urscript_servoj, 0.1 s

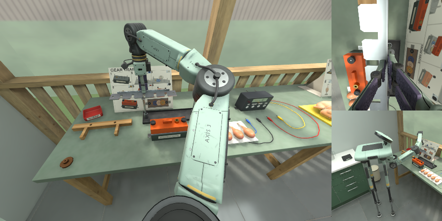R joints 8 117 -83 72 -65 104 -47, 704 298 1025, 0 0 -100, 91 42 0, 4. Torso joints 579. Base. Head 18 40. Camera 237 26 1319, 73 23 -64, 30 -95 0
servoj([0.1451, 2.0467, -1.4462, 1.2484, -1.1405, 1.8215, -0.8128])
rq_move(247)
set_torso([0.579])
set_base([0.000, 0.000, 0.0000])
set_head([0.3073, 0.6982])

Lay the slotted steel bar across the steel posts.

servoj([0.2125, 2.0348, -1.4435, 1.2017, -1.1644, 1.8402, -0.9177])
rq_move(255)
